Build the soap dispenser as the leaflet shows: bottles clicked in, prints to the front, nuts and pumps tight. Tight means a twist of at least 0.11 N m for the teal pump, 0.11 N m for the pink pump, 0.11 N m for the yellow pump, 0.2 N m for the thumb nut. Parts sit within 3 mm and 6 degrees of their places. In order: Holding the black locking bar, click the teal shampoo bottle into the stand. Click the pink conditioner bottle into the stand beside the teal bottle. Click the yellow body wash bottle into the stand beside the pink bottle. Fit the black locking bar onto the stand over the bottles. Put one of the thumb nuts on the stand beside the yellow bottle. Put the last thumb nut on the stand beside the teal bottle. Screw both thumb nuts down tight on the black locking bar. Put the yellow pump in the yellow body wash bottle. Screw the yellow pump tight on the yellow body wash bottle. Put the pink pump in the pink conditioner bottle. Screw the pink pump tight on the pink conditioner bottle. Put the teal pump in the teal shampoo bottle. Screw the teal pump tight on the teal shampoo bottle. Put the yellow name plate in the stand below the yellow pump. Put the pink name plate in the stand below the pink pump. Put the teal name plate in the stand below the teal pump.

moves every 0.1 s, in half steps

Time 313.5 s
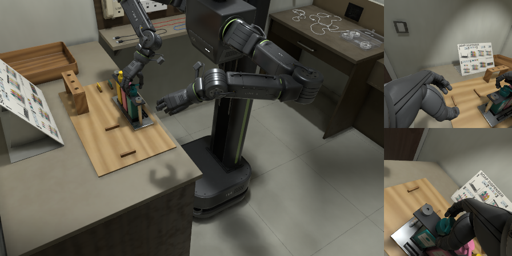C541 R447683512500600501428501431044t513511604i520567605m506567605r492534555l482533550e432603587 L484660458466576556586500552036t512485604i520437606m505437606r491466556l482467550e592635458

R495498504497382499500
R500500504497392499500
R499498503497406499500
R498496501497432499500e501488515
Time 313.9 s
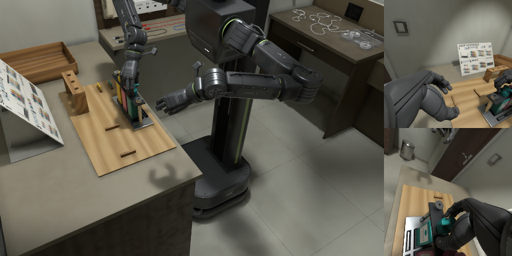C541 R447684513500600501486501401044t513511604i520567605m506567605r492534555l482533550e429604598 L484660458466576556586500552036t512485604i520437606m505437606r491466556l482467550e592636458

R496496500497462499500l500499500
hold
hold
hold
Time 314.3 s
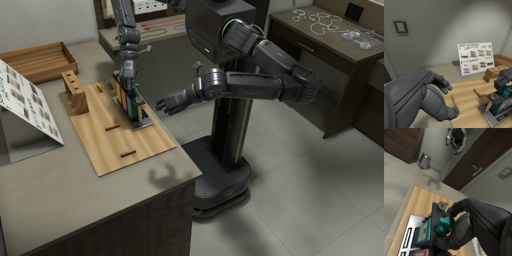C541 R446683512500600500502500400044t513511604i520567605m506567605r492534555l482532550e429603599 L483660458466576556586500552036t512485604i520437606m505437606r491466556l482467550e592635458

hold
R501500502500502500500t500503500i500498500m500497500
R500502500500504500500t500505500i500495500m500495500
R502504499t500505500m500495500
R502504499500508500500t500505500i500495500m500494500
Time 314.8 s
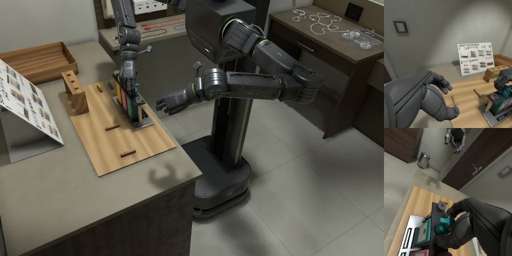C541 R446684512500600500501500400036t513515605i520563605m506563605r492534555l482532550e429603599 L484660458466576556586500552036t512485604i520437606m505437606r491466556l482467550e592635458

R503504501500526500500t500504500i500496500
R501502502500552500500t500504500i500496500
R499500503500580500500t500506499i500498500m499497499
R499498503498602501500t502525492i499489497m499487495r500500498l500501498e504520461
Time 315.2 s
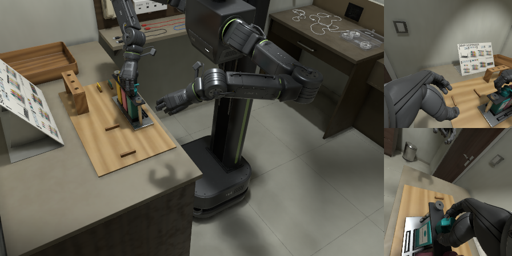C541 R447684512500600501482501402029t513518605i520560605m506561606r492534555l482532550e428606597 L484660458466576556586500552036t512485604i520437606m505437606r491466556l482467550e592635458

R499498503499616503500t505540480i498480493m499478490l501500498
R499498503499622503500r500500497e526506419
R499498503499622503500t504535484m499479491l501500498e543490407
R499498503499622503500t503529488i497485496m498483493r500500498e569458397
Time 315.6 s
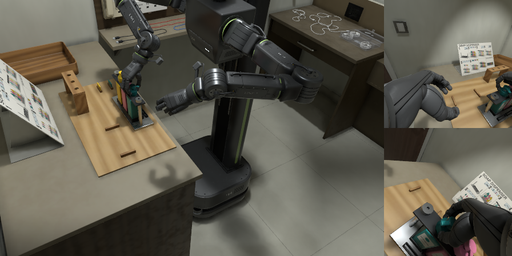C541 R447685512501600500424501435024t513522604i521558605m507559605r492534553l483533548e431607585 L484660458466576556586500552036t512485604i520437606m505437606r491466556l482467550e592635458

R499498503501624502500t502522493i498490498m498487496r500500498l500500498e580456396
R498498505501624502500t501515496i498493499m499490498r500500498l500500498e585462403
R498498505501624502500t500511497i499495499m499493498r500500498e591468411
R499498507501622502500t499508498i499497499m500494498r500500498l500500498e598470417
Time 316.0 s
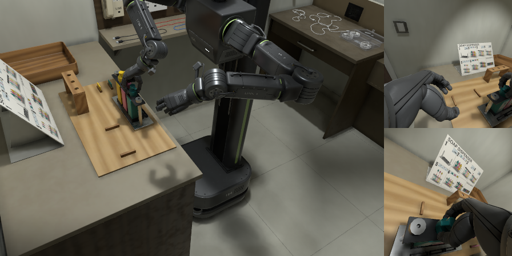C541 R446685512500600501401500512026t514520604i520558605m506558606r492533551l482533545e445600568 L484660458466576556586500552036t512485604i520437606m505437606r491466556l482467550e592635458

R500498504499608503500t499507499i499498500m500496499r500500498l500501498e592478428
R502498504498588501500t499506499i499500500m500498499r500501499l500501499e577488444
R502496504498556501500t499505499
Rm500498499r499502501l500500501
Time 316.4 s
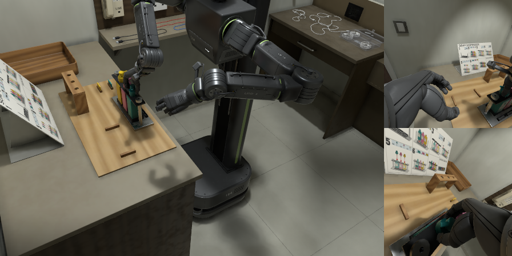C541 R446685512500600500420500560028t513518605i519558605m506559606r492534549l482534544e459597558 L484660458466576556586500552036t512485604i520437606m505437606r491466556l482467550e592635458

Rl500500502
Rt500510498i500497499m500496499
Rt501515497i500495499m499494499l500501500
Rt501519495i500493498m499492497r500500498l500501498
Rt500509498i500497499m500496499r500500499l500500499
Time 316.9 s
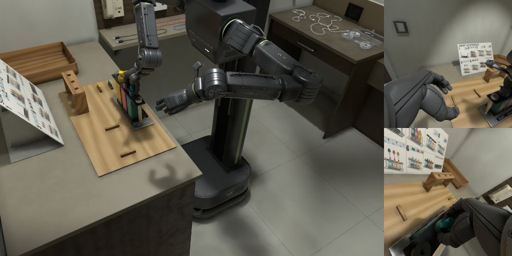C541 R446685512500600500424500565026t513519604i520558605m505558605r491535549l482535544e459597558 L484660458466576556586500552036t512485604i520437606m505437606r491466556l482467550e592635458

R500498504500498500500t500499500i499500500m501501500r500500501l500499501
R502498504500484500500t500498500i499502500m501502500r500500501l500500501
R502496504500460500500t500498500i499502500m500502500l500500501e475498518
R504494503500430500500t500498500i500503500m500503500e449504537
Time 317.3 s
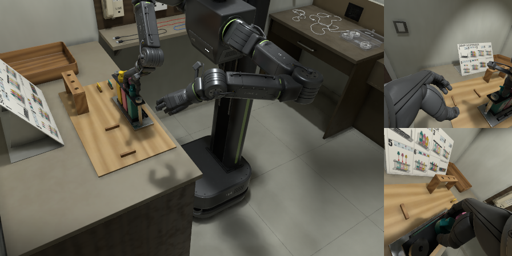C541 R446684512500600501416499554031t513516604i519560605m506560605r491535550l481534545e458596559 L484660458466576556586500552036t512485604i520437606m505437606r491466556l482467550e592635458

R504494503499404498500t500497500i500503500m500503500e420514560
R504494503499386498500t500494500i500507500m500508500r500500502l500500501e405528575
R504496503499378498500t500495500
R501496502498376501500t500497500i501504500r500500503l500500501e440496579
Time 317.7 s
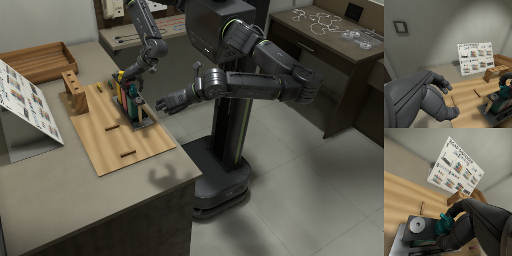C541 R447684512501600501400501500042t513512604i519566605m506566606r491535551l481534546e444599571 L483660458466576556586500552036t512485604i520437606m505437606r491466556l482467550e592635458

R502498504498376501500i501502500l500500501e440500588
R503498505498376501500e426532601
R500498504500376500500r500500501l501500501
R498500505497378499500r500500501l501500501
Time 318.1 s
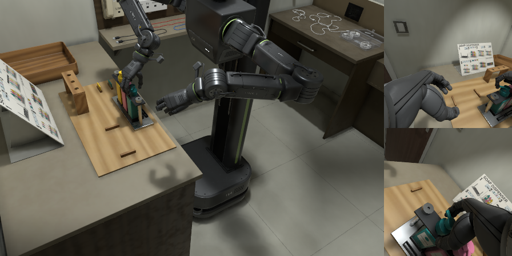C541 R447683512500600501433501425045t513511604i520568605m506568605r491535553l481534547e433602587 L484660458466576556586500552036t512485604i520437606m505437606r491466556l482467550e592635458

R498500505499380498500
R500500504499388498500l500500501
R499496503497404499500r500499501l500500501e494494534
R496496500496432500500e492508521
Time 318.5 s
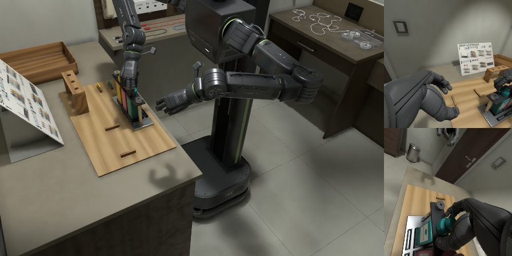C541 R447684513500600501491501400045t513511604i520568605m506568605r491535554l482534548e429602597 L484660458466576556586500552036t512485604i520437606m505437606r491466556l482467550e592635458

R496496500496462500500
Rr500499501
Rl500499501
hold
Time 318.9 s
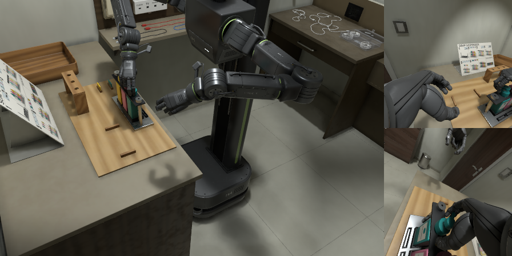C541 R446683512500600499502499400045t513511604i520568605m506568605r491533556l482533549e428603599 L483660458466576556586500552036t512485604i520437606m505437606r491466556l482467550e592635458

hold
R501502502500502500500t500503500i500497500m500497500l501500501
R501504502500504500500t500505500i500495500m500495500
R502504499t500505500m500495500
R502504499500508500500t500505500i500495500m500495500
